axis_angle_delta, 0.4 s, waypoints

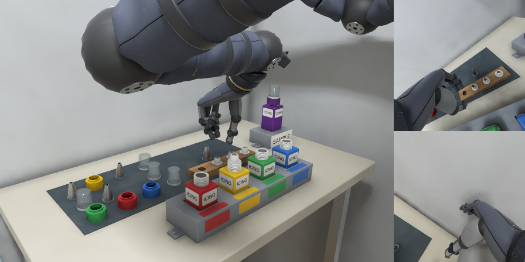R 681 -190 314, 0 0 -100, 100 0 0, 96, tips 15 -12 123, 21 106 124, 4 106 125, -13 107 122, -28 104 102. L 488 -33 106, -1 0 -100, -100 0 1, 28, tips 15 -25 125, 24 -68 125, 7 -69 125, -10 -41 66, -22 -39 60. Camera 20 504 374, 67 -66 -34, -70 -72 0

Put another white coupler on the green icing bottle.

right position: 0.0 0.0 0.0
left position: 3.5 -2.5 -5.2; rotation: -0.05 -1.00 0.04 0.5; thumb: 0.0 0.0 0.0; index: 0.0 0.0 0.0; middle: 0.0 -0.1 0.0; ring: 0.0 0.0 0.0; little: 0.0 0.0 0.0
